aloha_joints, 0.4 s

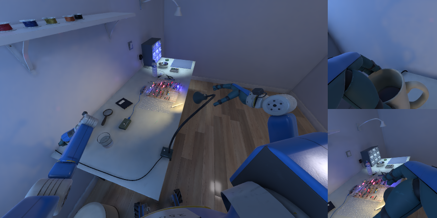R joints -8 36 38 128 70 -68 47, 480 -379 407, 47 69 -54, 86 -49 12, 96, tips 15 -12 123, 21 106 124, 4 106 125. L joints 32 23 -14 64 -22 -101 128, 619 436 120, 30 32 -90, 44 -88 -17, 74, tips 14 -1 125, 21 -93 127, 4 -88 125. Torso joints 699. Base. Camera 133 -21 741, 68 -18 -71, -26 -97 0
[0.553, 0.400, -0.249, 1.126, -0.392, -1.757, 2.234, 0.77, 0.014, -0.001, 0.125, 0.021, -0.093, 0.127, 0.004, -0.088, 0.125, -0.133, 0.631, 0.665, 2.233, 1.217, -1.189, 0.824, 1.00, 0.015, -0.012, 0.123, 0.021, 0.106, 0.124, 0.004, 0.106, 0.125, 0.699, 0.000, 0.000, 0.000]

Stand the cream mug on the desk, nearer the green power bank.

[0.444, 0.482, -0.294, 1.534, -0.338, -1.785, 1.984, 0.61, 0.016, -0.026, 0.124, 0.021, -0.082, 0.128, 0.004, -0.077, 0.124, -0.134, 0.631, 0.667, 2.232, 1.218, -1.188, 0.822, 1.00, 0.015, -0.012, 0.123, 0.021, 0.106, 0.124, 0.004, 0.106, 0.125, 0.699, 0.000, 0.000, 0.000]
